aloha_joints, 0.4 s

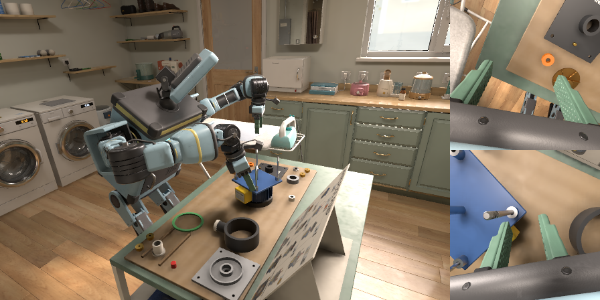R joints 135 34 -95 104 91 -71 -146, 551 -84 137, 29 23 -93, 62 -79 0, 35. L joints 153 73 -99 123 110 -104 68, 384 348 187, -1 1 -100, 27 -96 -1, 80. Torso joints 361. Base. Camera 931 -845 633, -49 78 -39, 86 52 -5
[2.669, 1.274, -1.729, 2.155, 1.923, -1.813, 1.183, 0.73, 2.352, 0.587, -1.657, 1.815, 1.581, -1.247, -2.553, 0.32, 0.361, 0.000, 0.000, 0.000]

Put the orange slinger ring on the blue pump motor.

[2.514, 1.217, -1.814, 2.307, 1.772, -1.590, 1.349, 0.54, 2.381, 0.722, -1.710, 1.690, 1.714, -1.374, -2.434, 0.39, 0.359, 0.000, 0.000, 0.000]
